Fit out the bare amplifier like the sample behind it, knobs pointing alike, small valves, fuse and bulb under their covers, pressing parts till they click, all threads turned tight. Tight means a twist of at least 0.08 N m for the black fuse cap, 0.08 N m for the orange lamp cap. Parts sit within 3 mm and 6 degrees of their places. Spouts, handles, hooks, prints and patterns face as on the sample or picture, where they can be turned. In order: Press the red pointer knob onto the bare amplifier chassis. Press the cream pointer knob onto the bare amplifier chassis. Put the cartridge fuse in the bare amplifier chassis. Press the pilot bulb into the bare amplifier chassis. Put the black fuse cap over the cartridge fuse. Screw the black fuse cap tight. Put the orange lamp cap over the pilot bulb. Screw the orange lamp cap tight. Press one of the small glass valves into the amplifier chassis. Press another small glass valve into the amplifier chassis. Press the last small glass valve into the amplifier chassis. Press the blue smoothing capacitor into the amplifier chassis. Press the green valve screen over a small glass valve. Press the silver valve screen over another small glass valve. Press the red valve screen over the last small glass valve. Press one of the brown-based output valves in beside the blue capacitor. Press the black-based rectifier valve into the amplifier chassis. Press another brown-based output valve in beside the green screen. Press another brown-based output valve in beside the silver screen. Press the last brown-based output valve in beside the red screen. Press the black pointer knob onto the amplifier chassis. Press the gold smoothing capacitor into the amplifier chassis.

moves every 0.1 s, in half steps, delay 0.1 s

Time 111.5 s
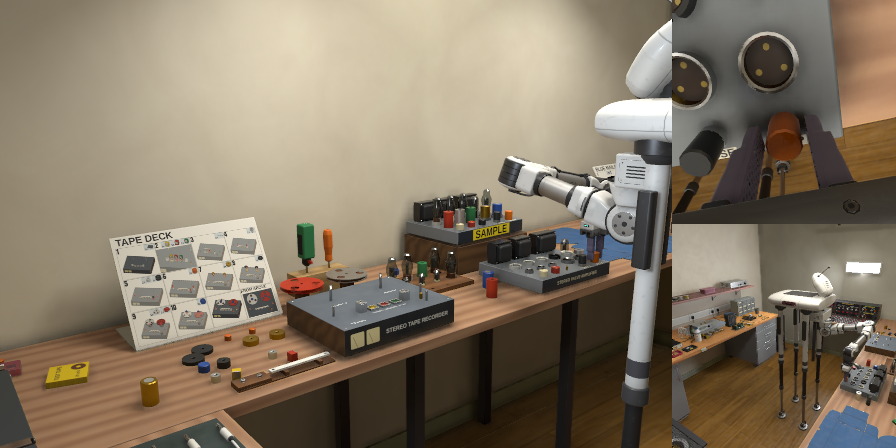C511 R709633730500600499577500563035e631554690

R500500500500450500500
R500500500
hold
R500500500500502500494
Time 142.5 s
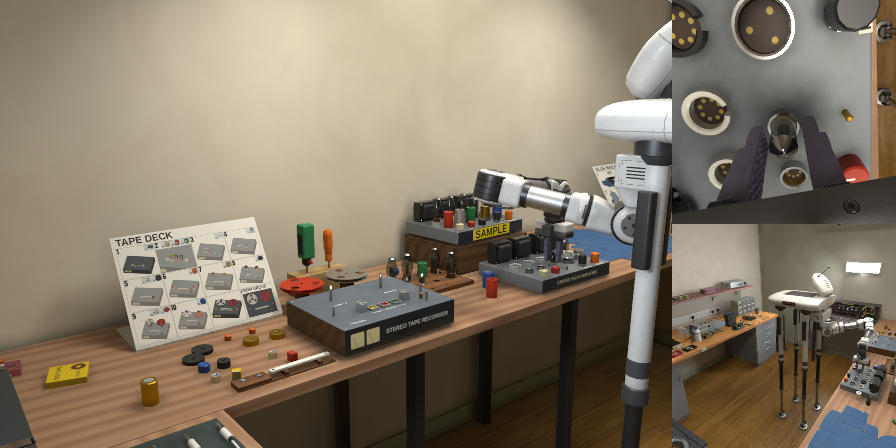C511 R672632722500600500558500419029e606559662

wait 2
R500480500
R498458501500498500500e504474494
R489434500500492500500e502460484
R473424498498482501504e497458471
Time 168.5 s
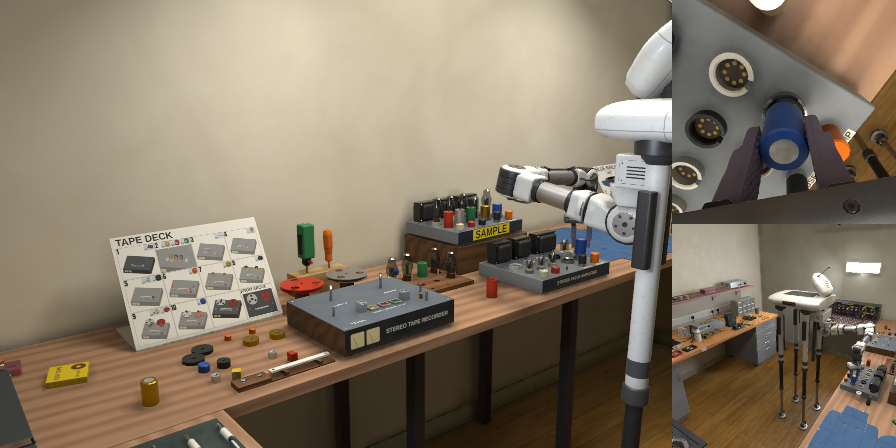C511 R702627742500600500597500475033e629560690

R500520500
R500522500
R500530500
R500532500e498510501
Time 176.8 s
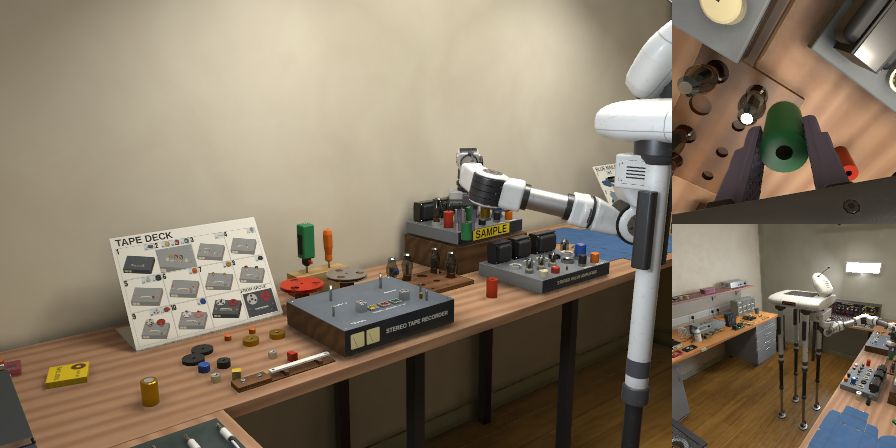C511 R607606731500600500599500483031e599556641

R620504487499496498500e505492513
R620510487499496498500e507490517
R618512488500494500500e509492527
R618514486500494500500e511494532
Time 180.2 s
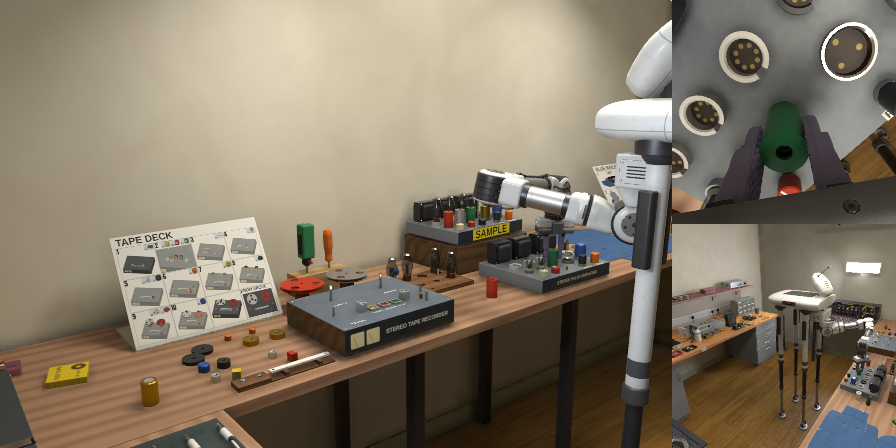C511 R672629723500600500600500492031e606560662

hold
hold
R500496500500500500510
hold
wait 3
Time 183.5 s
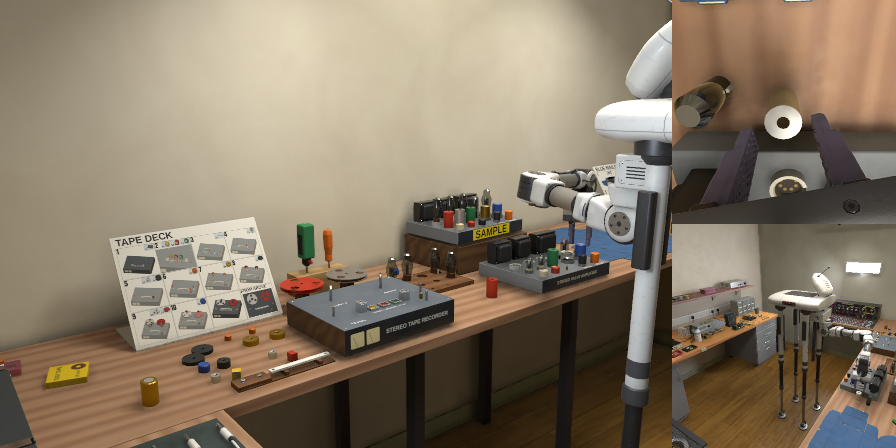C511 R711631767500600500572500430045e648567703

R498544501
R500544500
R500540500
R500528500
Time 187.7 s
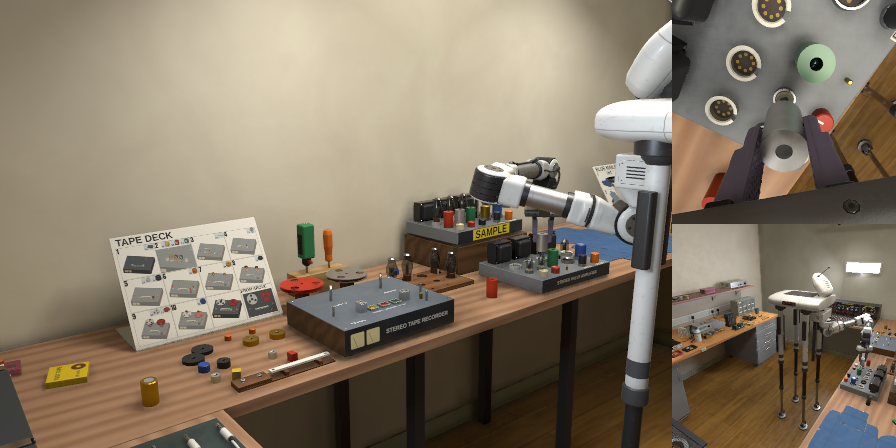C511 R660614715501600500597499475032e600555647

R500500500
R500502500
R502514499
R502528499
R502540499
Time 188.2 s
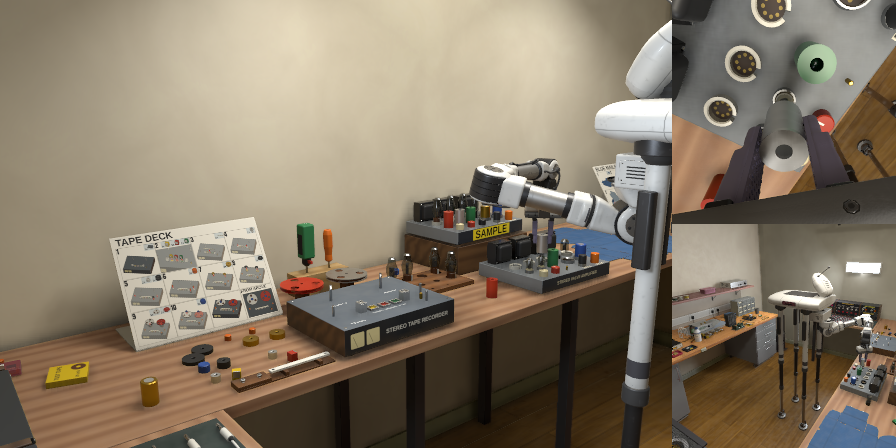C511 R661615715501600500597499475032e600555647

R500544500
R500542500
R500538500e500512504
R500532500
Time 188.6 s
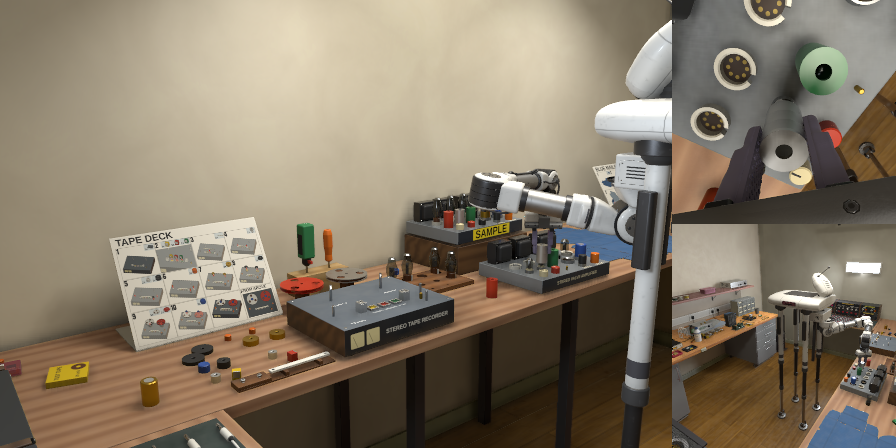C511 R661624715501600500597499475032e600560648

R499524498
R498520501
R498520501
R500520500
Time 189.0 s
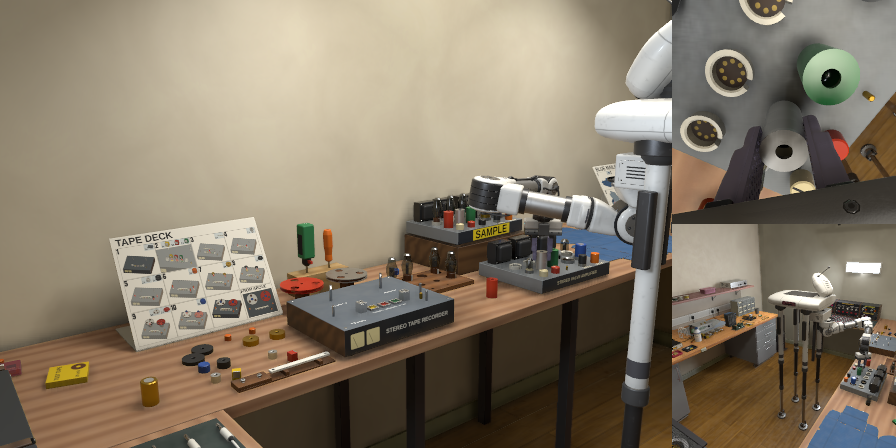C511 R661629715501600500597499475032e599562648

R500522500
hold
R500522500
hold
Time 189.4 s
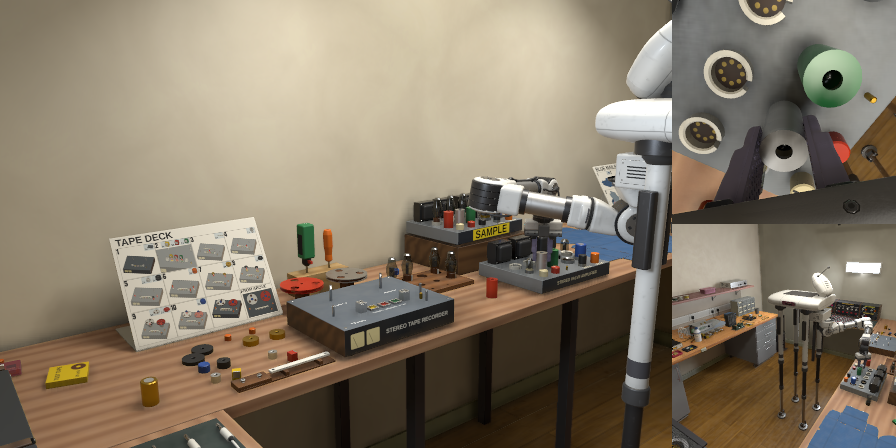C511 R661629715501600500597499475032e599563648

hold
R500510500
R500500500
R500496500
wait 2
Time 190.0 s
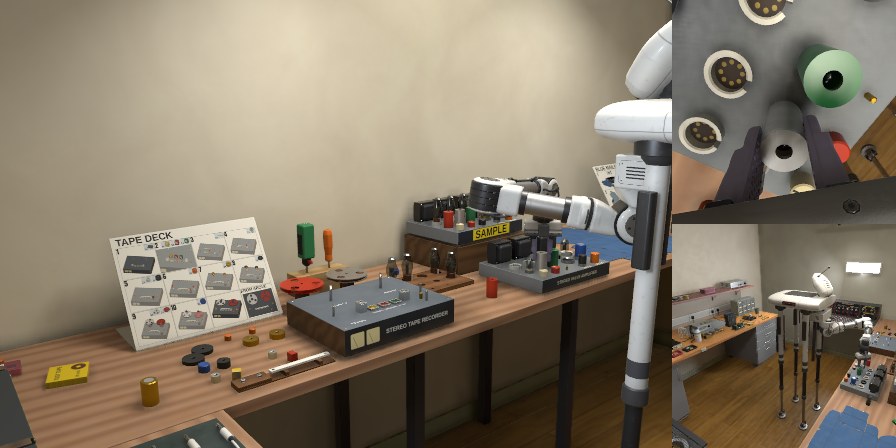C511 R661629715501600500597499475032e599563648

R500496500500500500510
hold
hold
hold
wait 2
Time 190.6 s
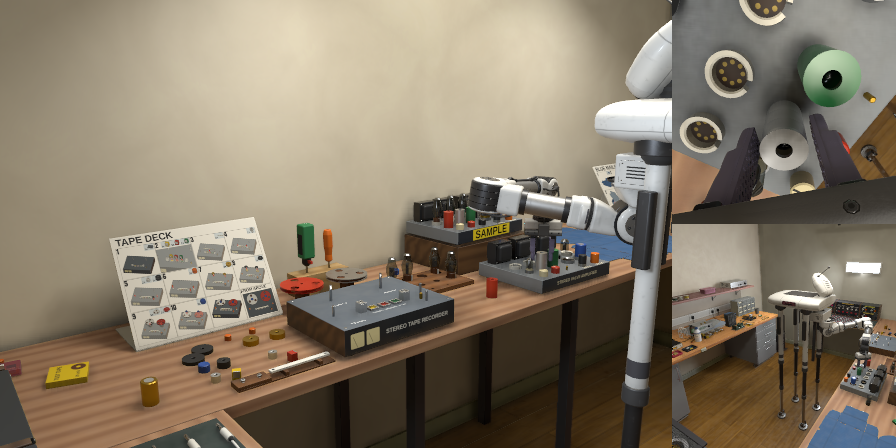C511 R661628715501600500597499475042e599563648

R500502500
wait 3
R500484500
R497464499e506476498
R491442495
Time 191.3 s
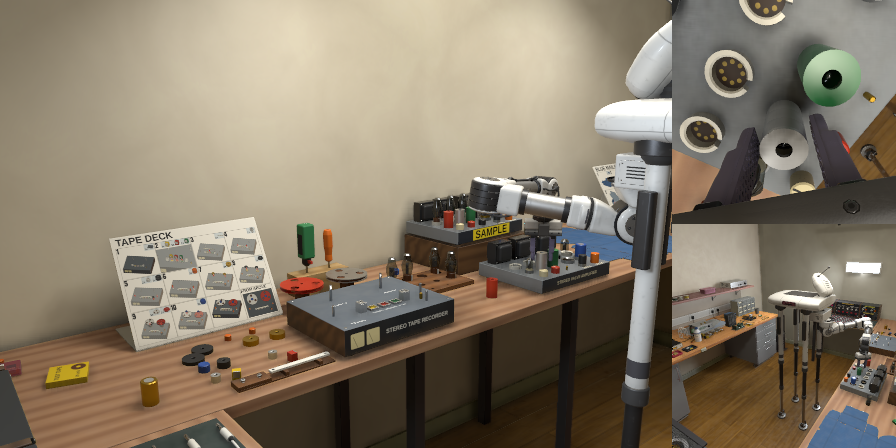C511 R661628715501600500597499475042e599562648

R479432487500500500504
R452444472
R427464459e483490418
R411488448e484500403
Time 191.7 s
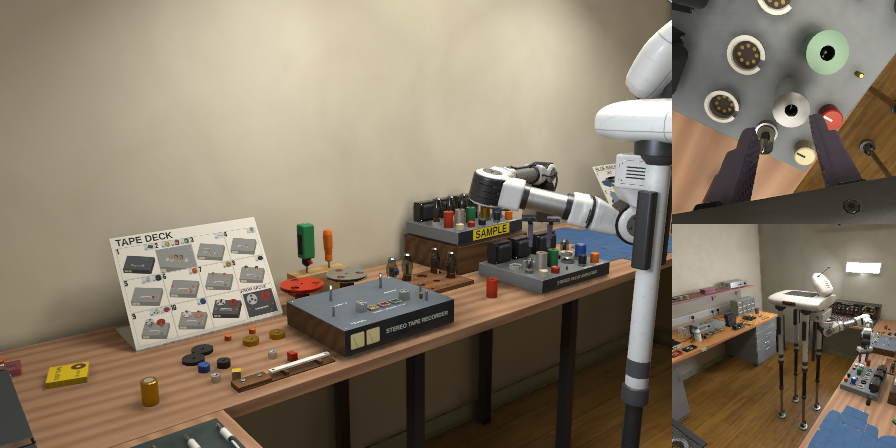C511 R656616712501600500597500475042e599557642

R408504445
R409518447
R410526449
R411534448e500524411
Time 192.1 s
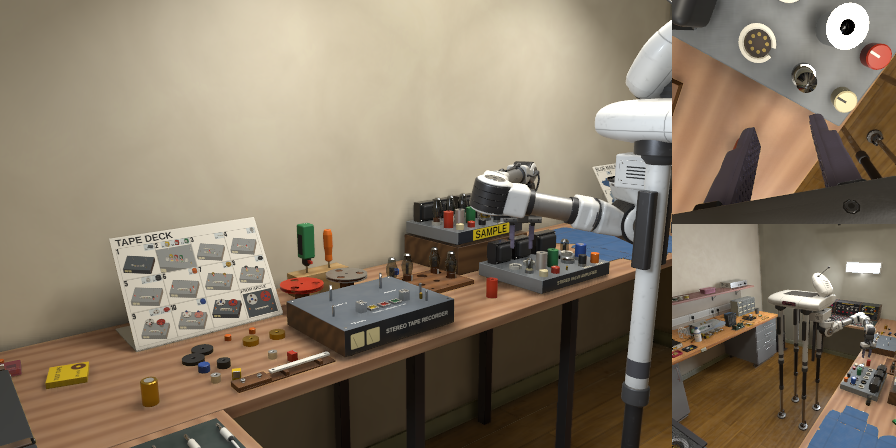C511 R638615702501600501597499475046e595559622

R416538448
R425542455
R435546464
R454546473
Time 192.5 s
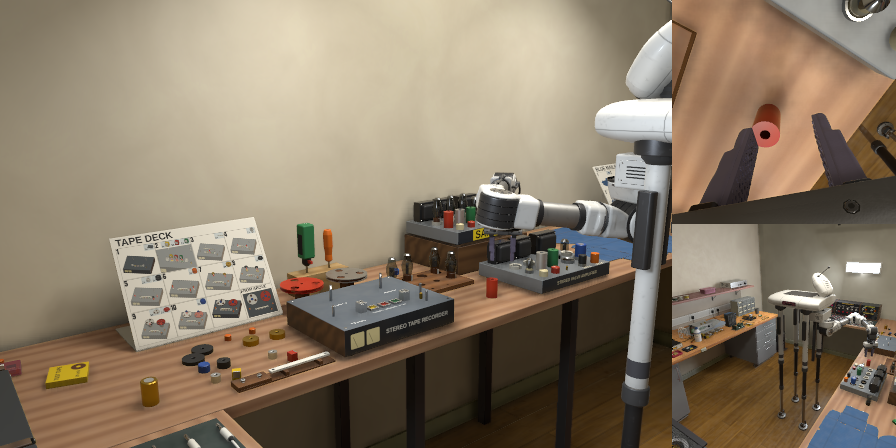C511 R622623692501600501597499475046e596565605

R473538483
R489522494
hold
R500502500
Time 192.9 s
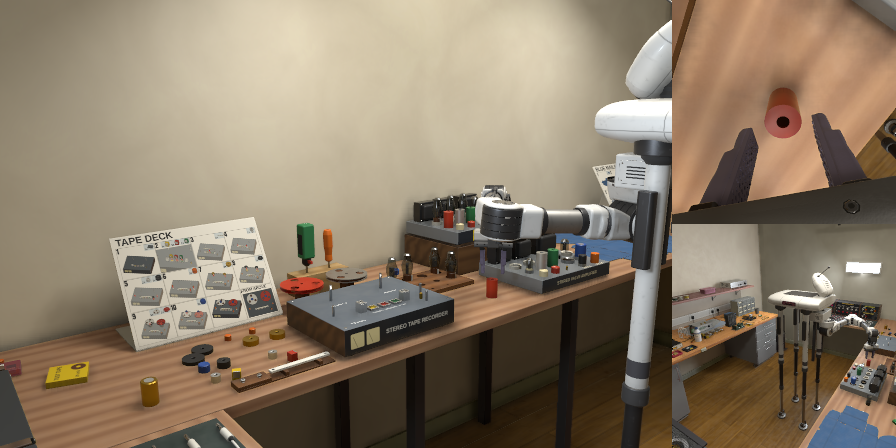C511 R615630689501600501597499475046e596570600

hold
hold
R500514500e500498500
R502528499
R502542499
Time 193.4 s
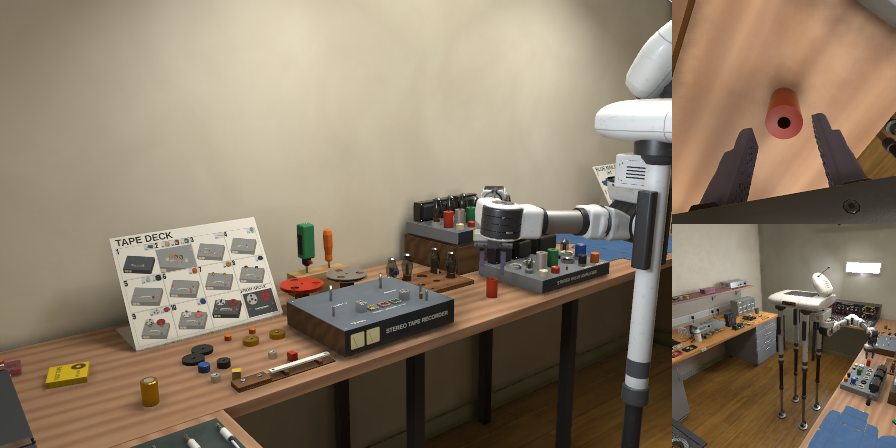C511 R615631689501600501597499475046e596570600

R500544500
R500540500
R500528500
R500516500
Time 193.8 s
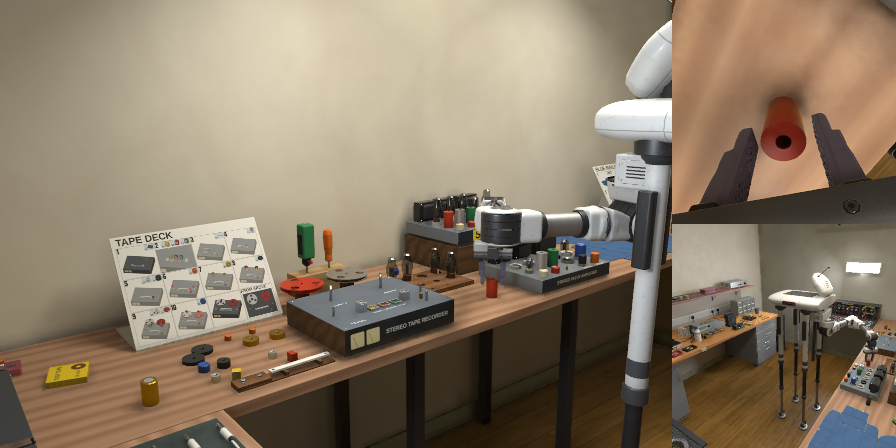C511 R615639689501600501597499475046e596574600

hold
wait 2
R500498500500500500460
R500500500500500500460
R500500500500500500460
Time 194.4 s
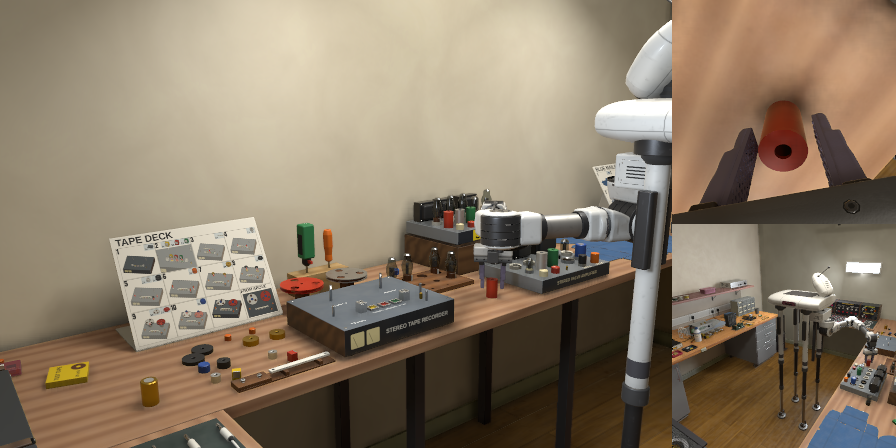C511 R615641689501600501597499475046e596575600

R500500500500500500460
R500500500500500500467
hold
R500500500
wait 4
R501480502
R506458504
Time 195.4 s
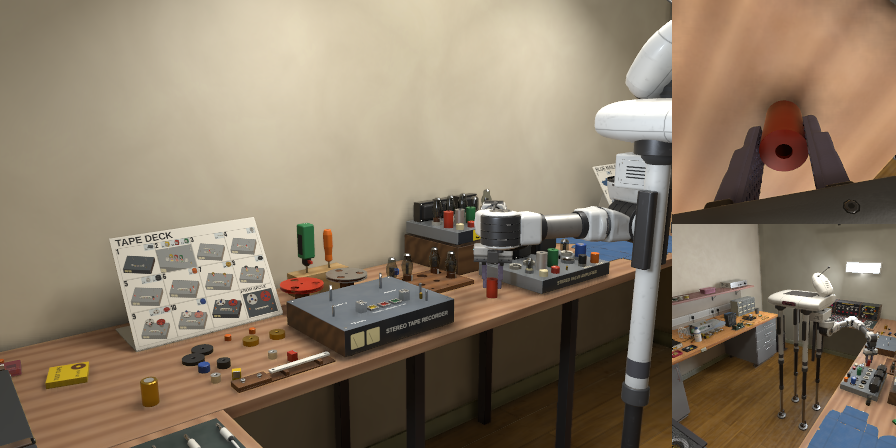C511 R615641689501600501597499475032e596575600

R520434511e499462518
R536424520e498454531
R556418531e496450549
R573422539e496456564
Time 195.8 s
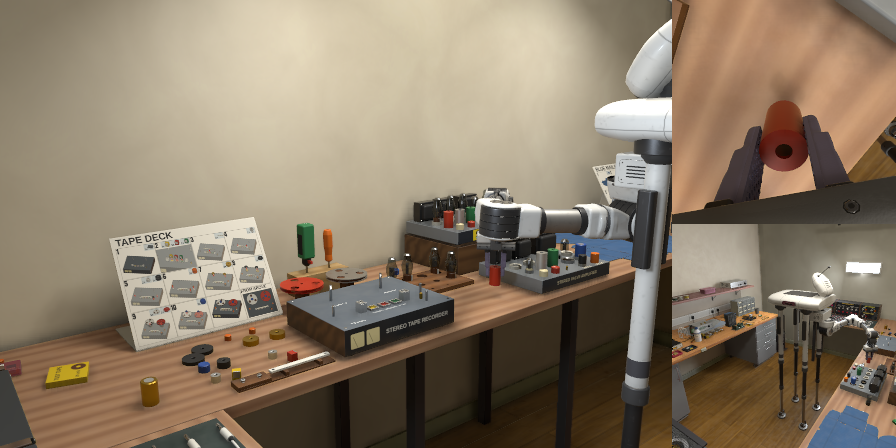C511 R619630691501600501597500475032e596569603

R583430548e497460581
R588442550e501464591
R588456550e505464591
R584470547e509468585
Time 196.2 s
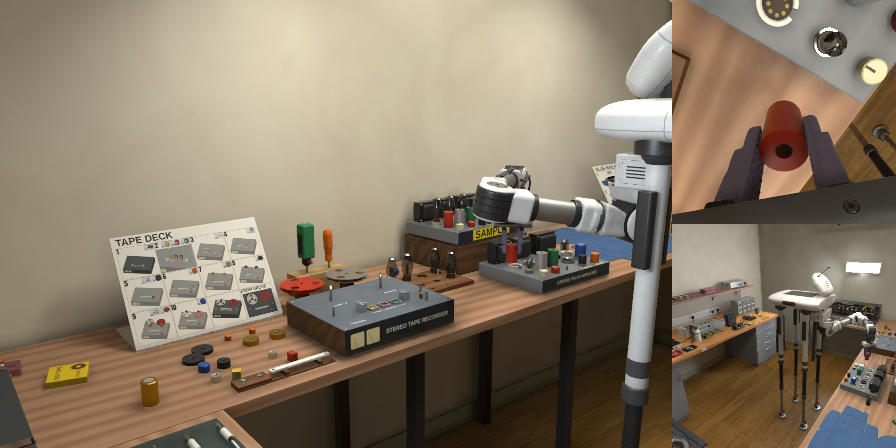C511 R634616699500600500597500475032e595560618

R565490538e509482570
R546506527e505498550
R522510512
hold
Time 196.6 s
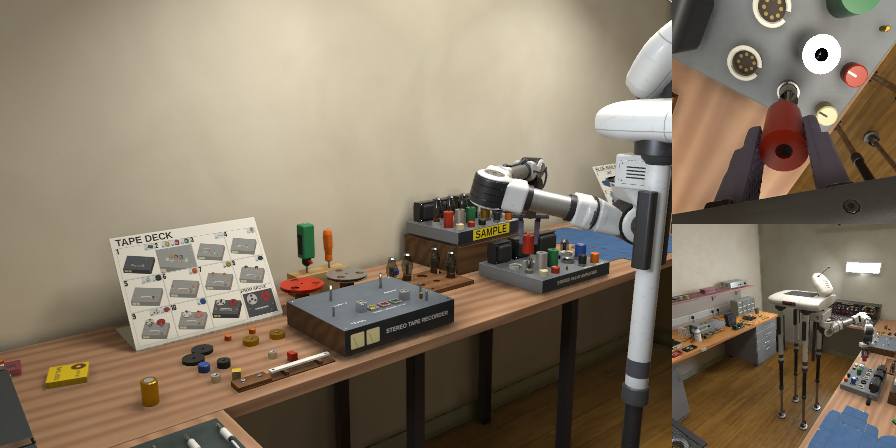C511 R648613707500600500597500475032e597556632

hold
hold
hold
R500514500
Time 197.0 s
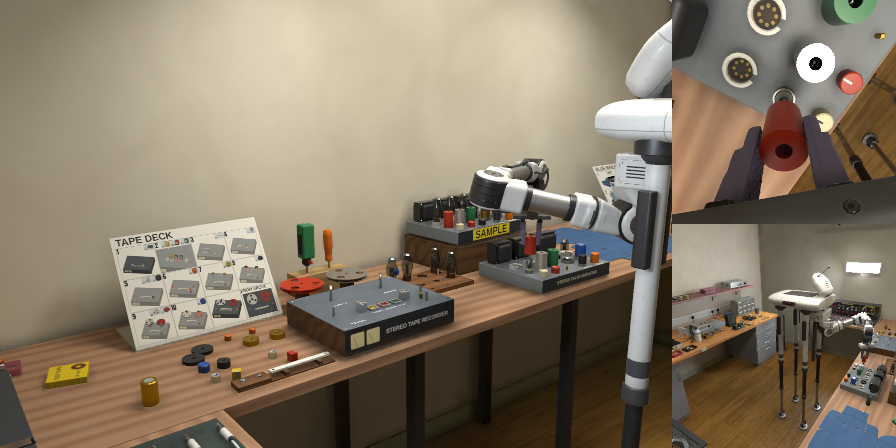C511 R649614707501600500597499475032e597557633

R500530500
R500542500
R500544500
R500542500
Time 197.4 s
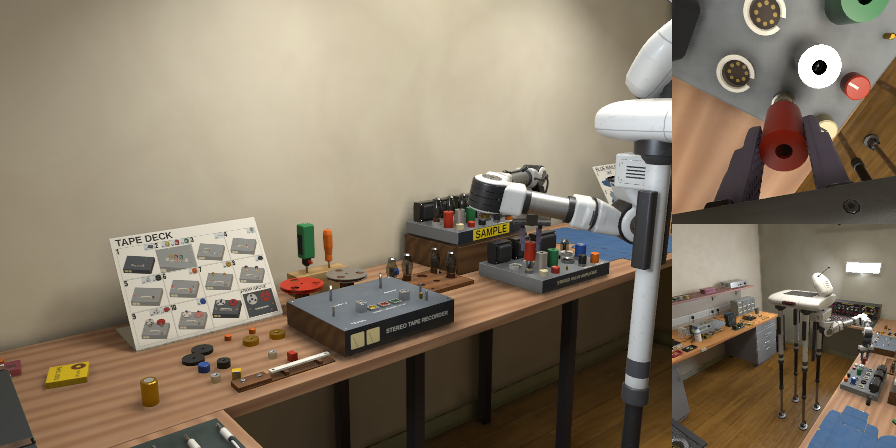C511 R649619707501600500597499475032e596559633

R500540500
R500532500
R500524500e501504502
R500520500
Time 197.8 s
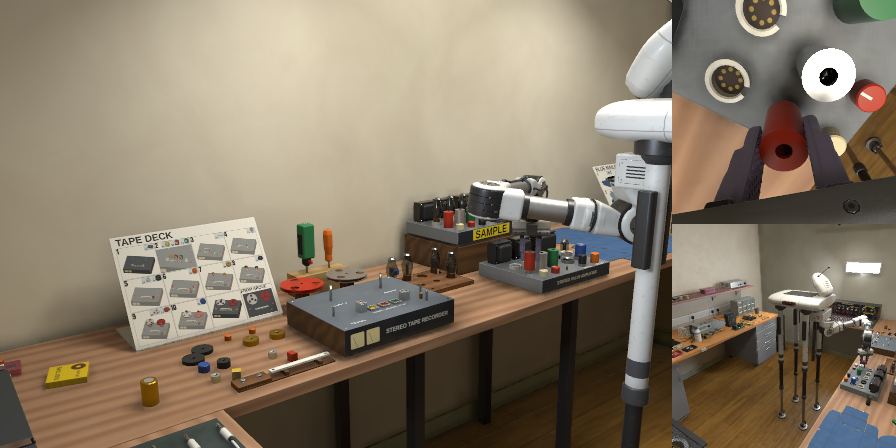C511 R649627707501600500597499475032e596564634

R500520500
R500518500
R500522500
hold
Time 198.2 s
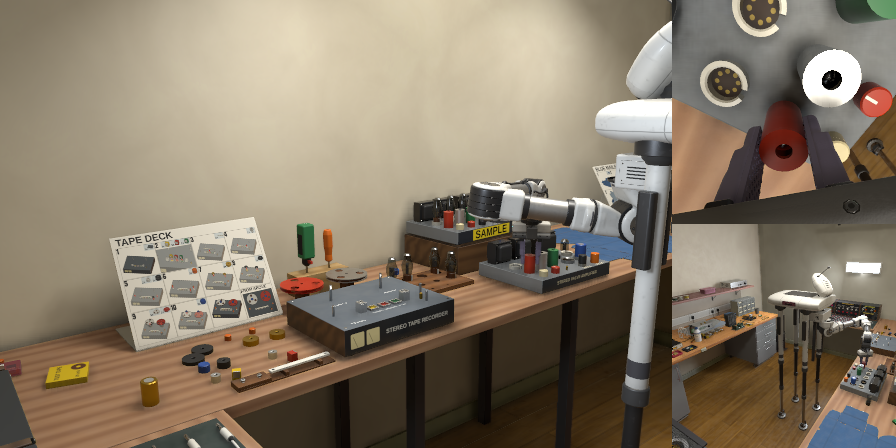C511 R649629707501600501597500475032e596564634

hold
R500522500
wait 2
R500510500
R500500500
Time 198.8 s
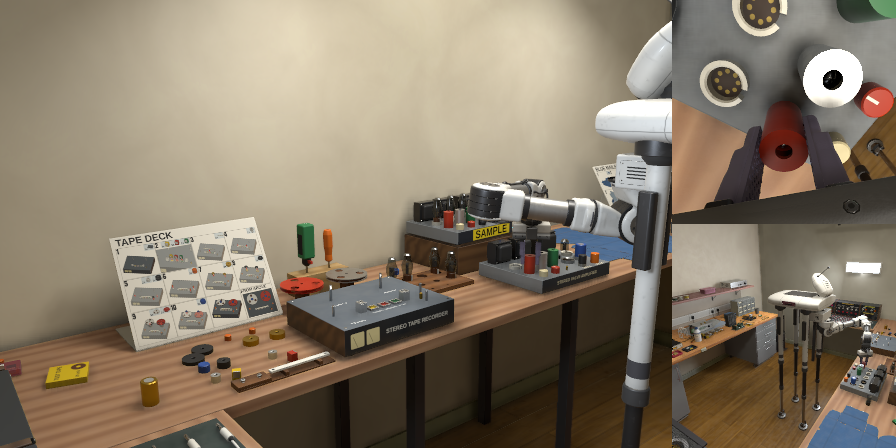C511 R649629707501600501597500475031e596564634

R500498500
hold
R500496500
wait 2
R500496500500500500510
hold
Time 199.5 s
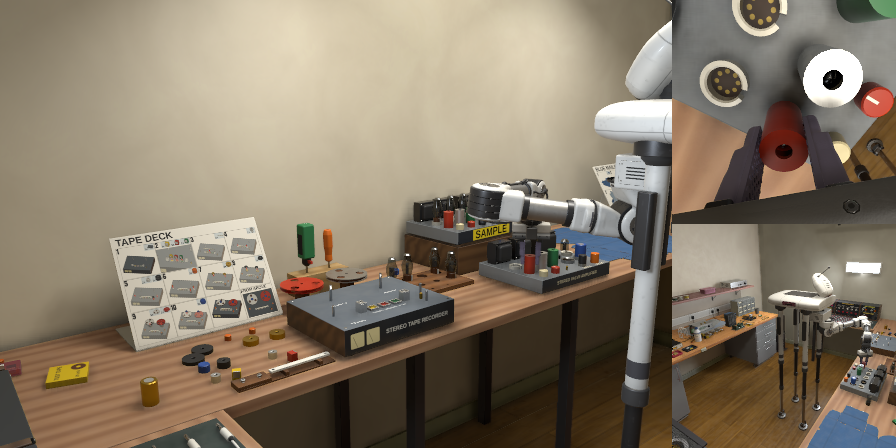C511 R649629707501600501597499475031e596564634

hold
hold
hold
R500502500
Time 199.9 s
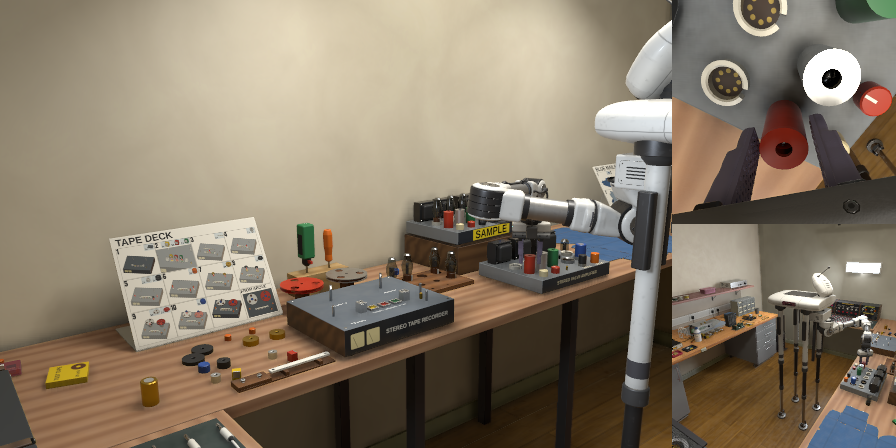C511 R649628707501600501597499475041e596564634

hold
hold
R500480500
R498456501
R493428503500506500500e507462495
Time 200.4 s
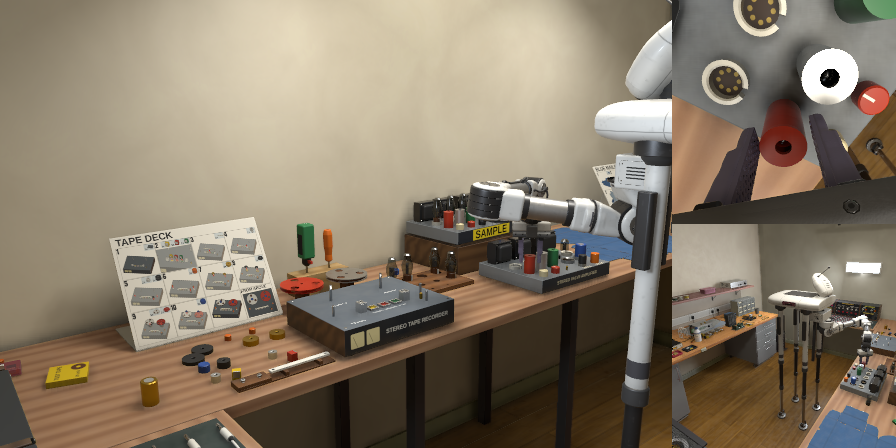C511 R649626707501600501597500475041e596564634

R482414508498514501509
R454414519498520501500
R426432531500524500500
R401462539500524500500e499500492
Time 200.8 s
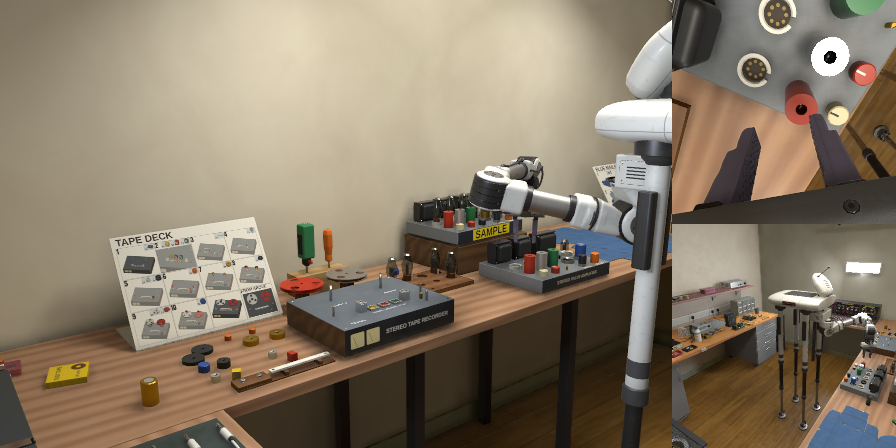C511 R643610710500600500594500466041e597557632

R392488542500524500500e497510499
R388508544500524500500e497518508
R389520546500526500500e497524514
R391532545501526502500e498526522
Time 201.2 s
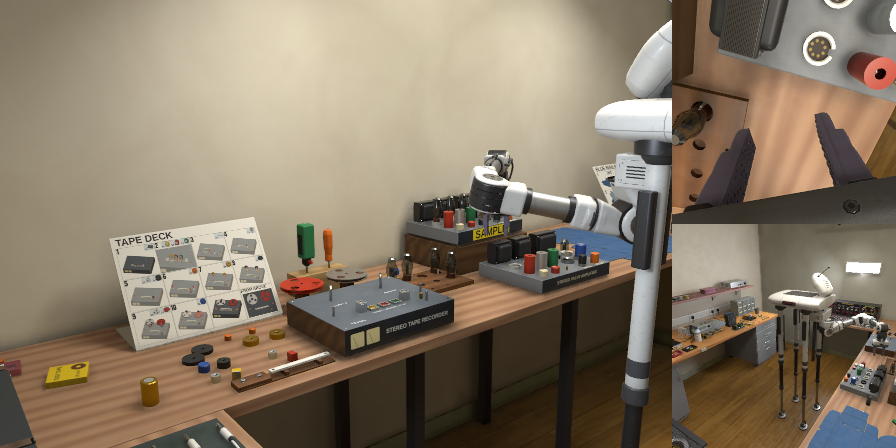C511 R622608718501600500587499450050e596559632

R393538544501526502500e499528524
R400540541501524502500e501524528
R408540538501522502500
R426534531501518502500
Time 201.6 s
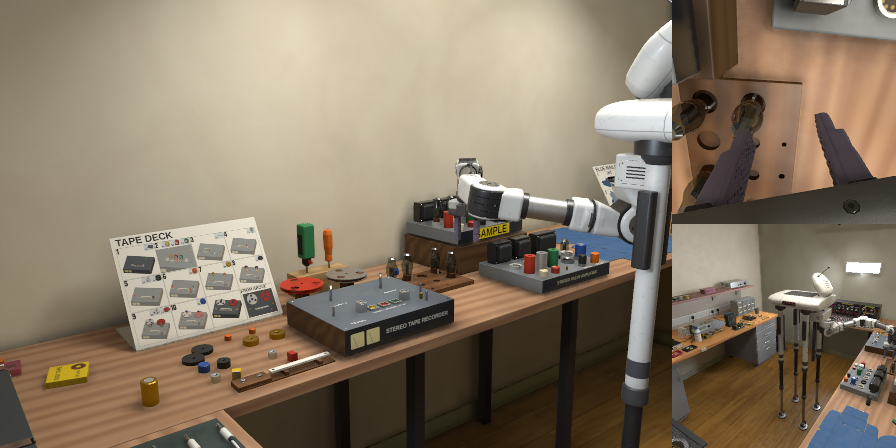C511 R601615727501600500577499436050e596564636

R446528522501512502500
R472516511501506502500
R490508506
hold
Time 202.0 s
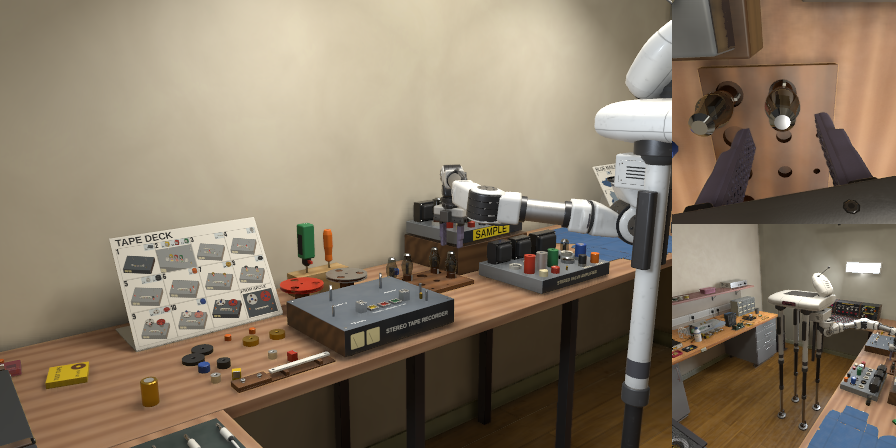C511 R592620730501600500571499430050e596567641

hold
hold
R502522499
R502546499
R500570500e497528499
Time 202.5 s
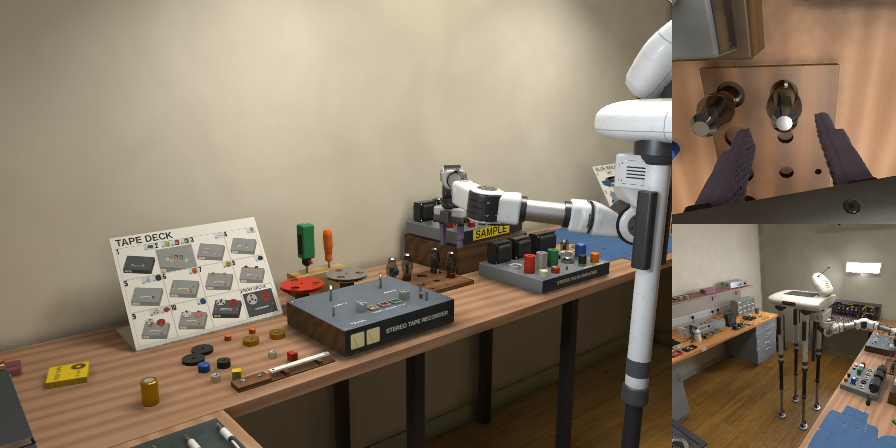C511 R592621731500600500572500430050e596568641

R498576501
R500566500
R502548499
R500526500
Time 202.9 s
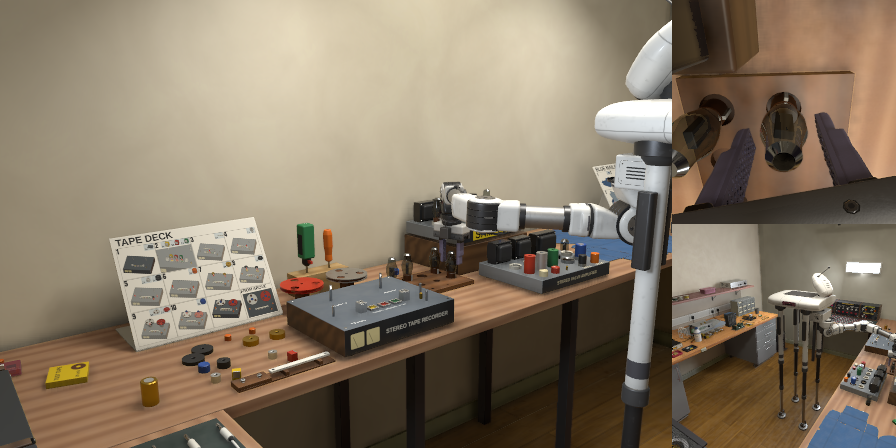C511 R592635731501600500572499430050e596575641

R500510500
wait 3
R500500500500500500460
R500500500500500500460
R500500500500500500460
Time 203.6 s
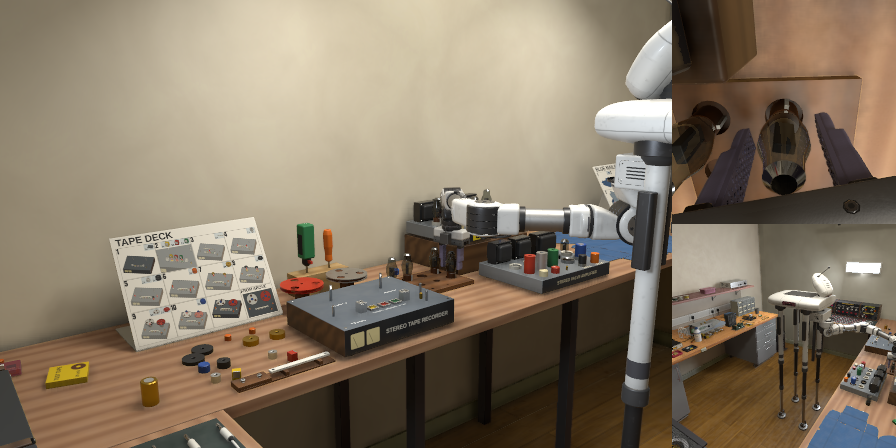C511 R592638731500600500572500430050e596577641

hold
R500500500500500500460
R500500500500500500463
hold
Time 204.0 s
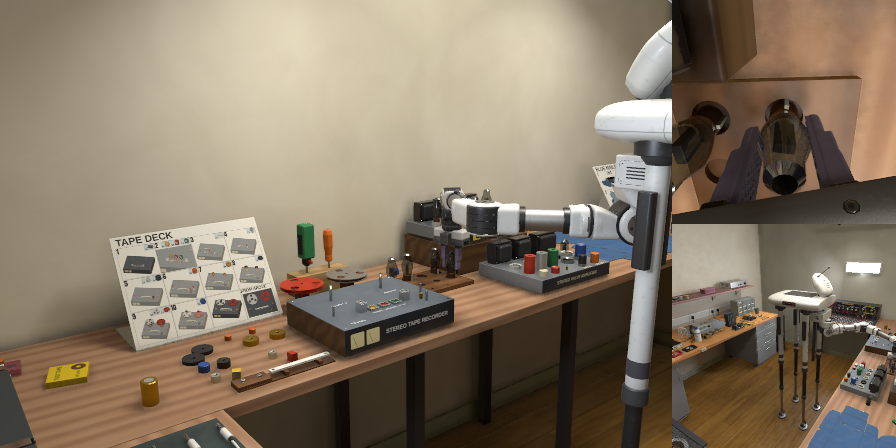C511 R592638731500600500572500430036e596577641

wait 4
R500482500
R500460500
R507432501500498500500e502464504
R514414503500496500500e503452503
R532404509500494500500e506448510
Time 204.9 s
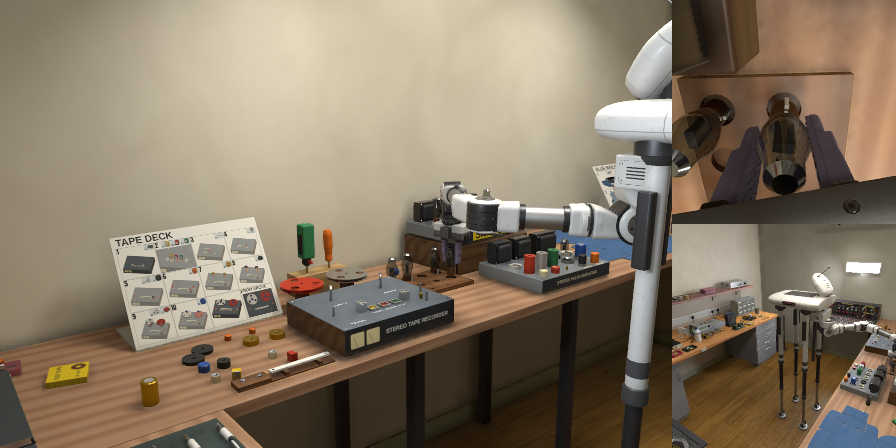C511 R592631731500600500572500431036e596573641

R548404512500494500500e509448518
R568412517500494500500
R579420519500492500500
R589434522500492500500
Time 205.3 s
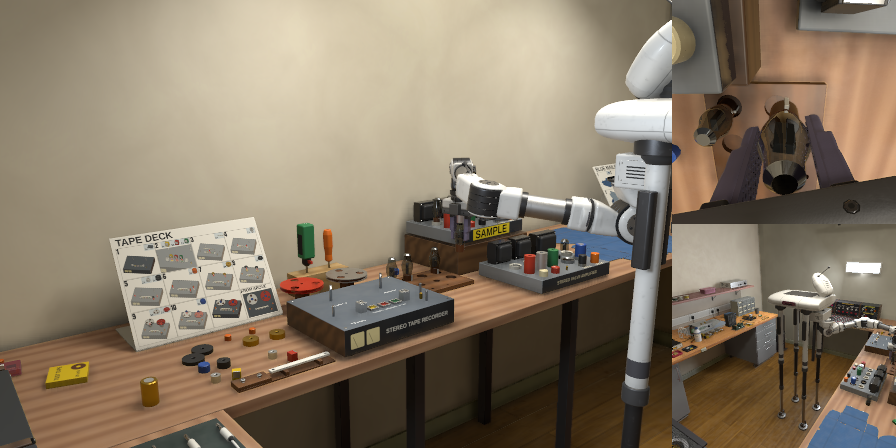C511 R601612733500600500575500434036e598563643

R596442523499494498500e520462537
R601452525499494498500
R604460526500494500500
R607470527500492500500
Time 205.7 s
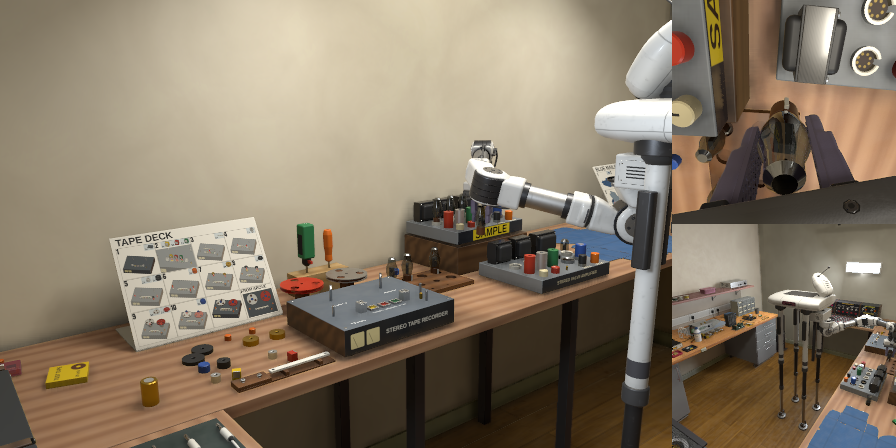C511 R619600738500600500578500437036e601556650

R608476527500492500500e530476552
R610482526499494498500e533476553
R611486528500494500500e536480556
R611494528500494500500e540488561
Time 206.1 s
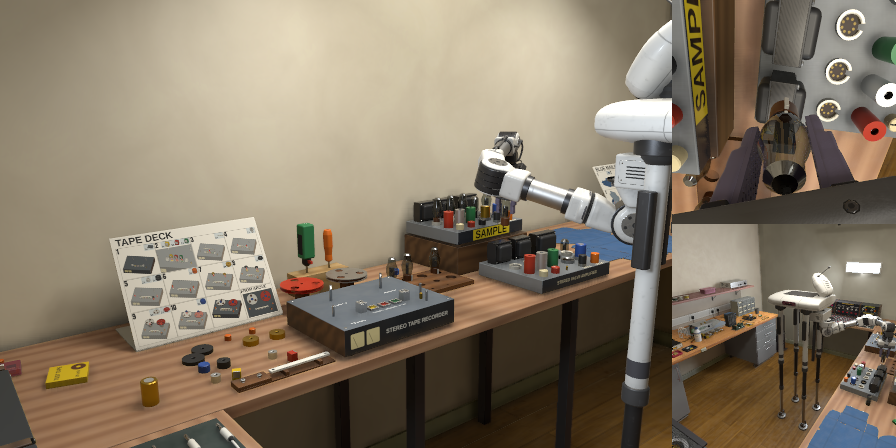C511 R641595743500600500581500441036e607551661

R609502528500492500500e542492560
R609510528499492498500e544498560
R609516528501494497500e547502561
R608526527502494499500e550504559
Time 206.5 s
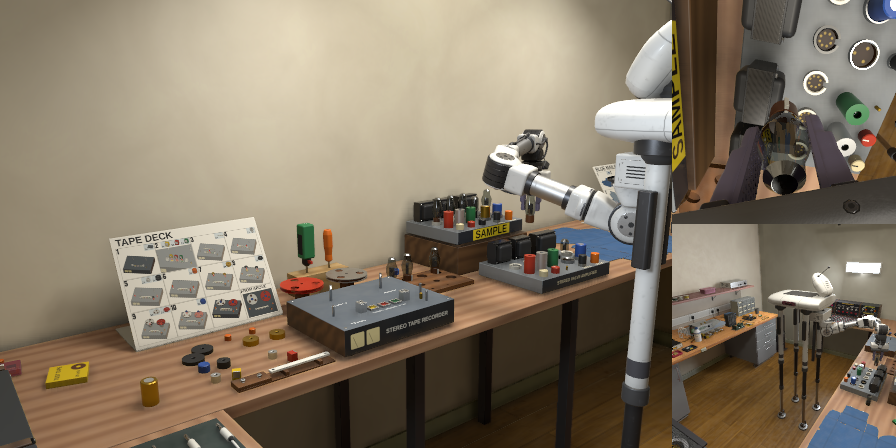C511 R663595748500600499584500446036e616550673

R606536526500494500500e552508558
R599550524500492500500e552518558
R590562523500494500500e547526552
R570574519502494499500e537534543
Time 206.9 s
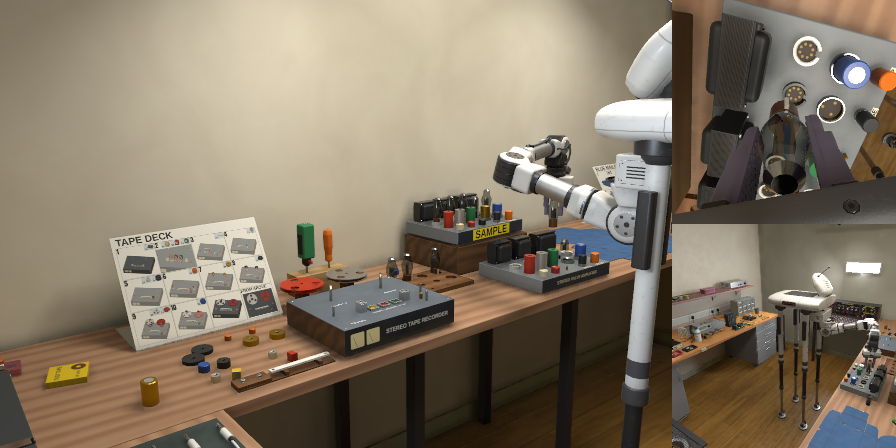C511 R684602753500600499586500449036e626551685

R553578513502494499500e526536532
R529570507e512532519
R514554503500496500500e507524512
R504530500
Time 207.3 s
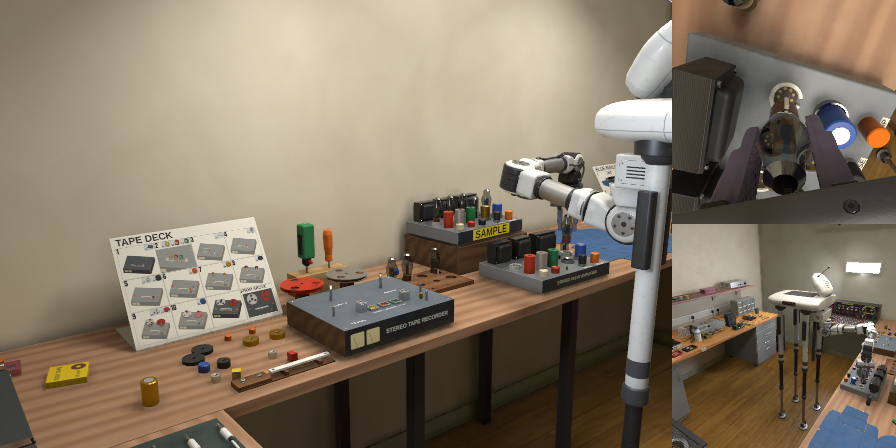C511 R696617756500600500588500453036e632558692

hold
hold
hold
hold
R498508501
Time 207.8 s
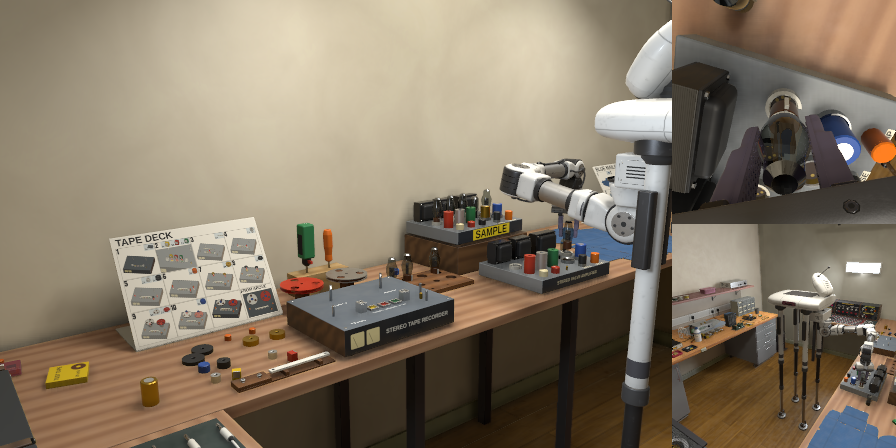C511 R696621756500600500589500454036e632560692

R497518499
R497522499
R500518500
R500518500
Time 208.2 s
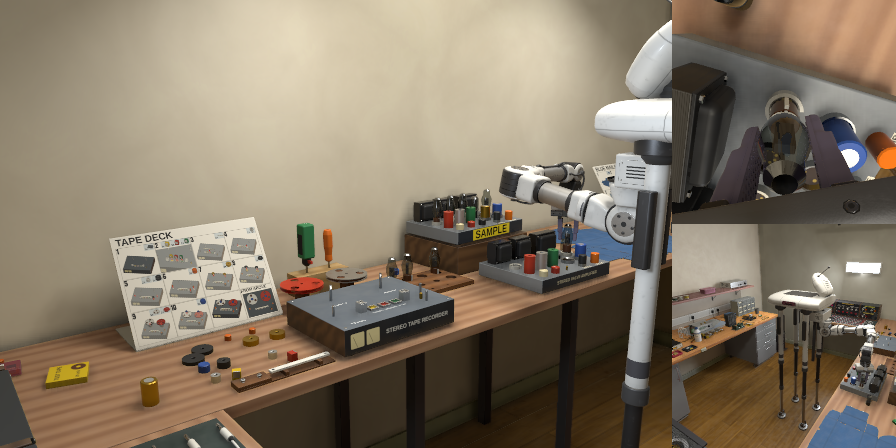C511 R696624756500600500589500454036e632561692

R500520500
R500530500
R498536501
R498538501
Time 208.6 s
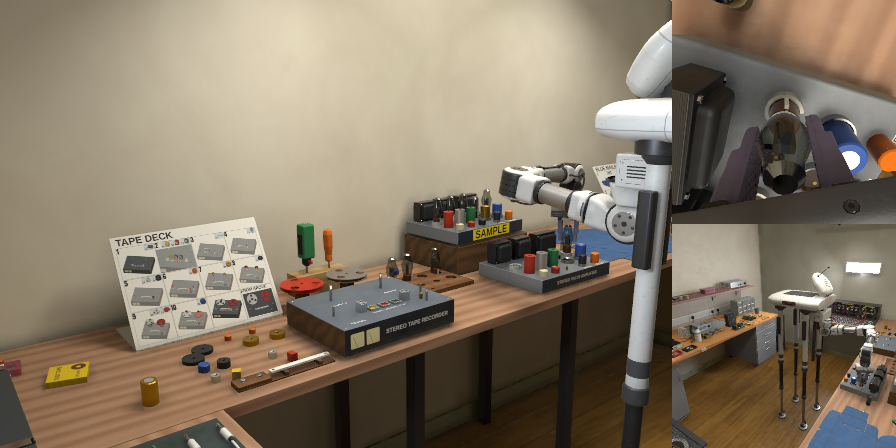C511 R696624756500600501589500454036e631562692

R499538503
hold
hold
R501522502
R501506502e502492499
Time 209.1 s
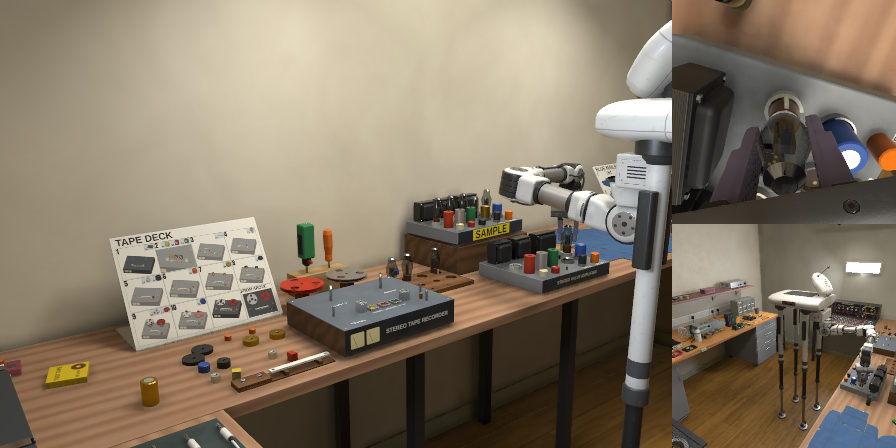C511 R696624756500600501588500453035e631563692

R501490502
R501476502
R500474500
hold
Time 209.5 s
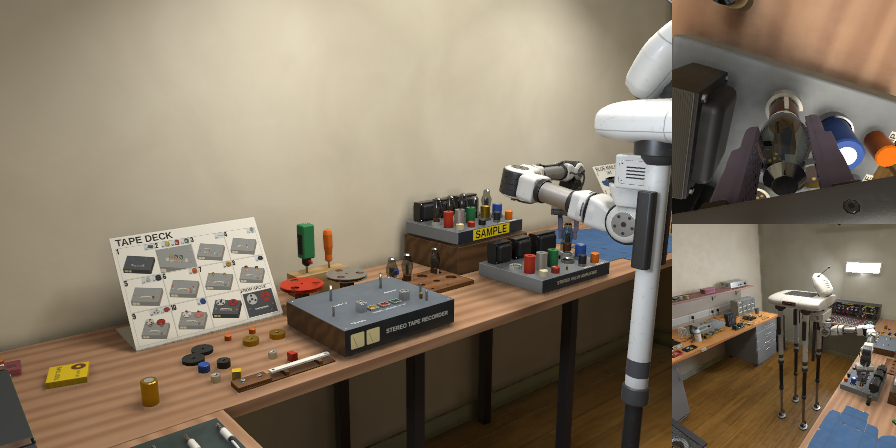C511 R696621756500600500589500454035e632561692

hold
hold
R500510500498500501500
R501518502496500502500
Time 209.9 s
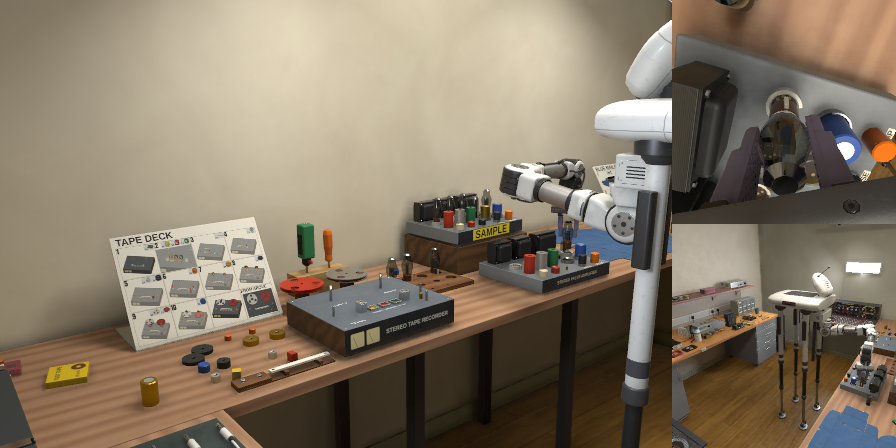C511 R696621756500600500589500454035e632560692

R501524502496500502500
R501520502
R500518500
R500522500
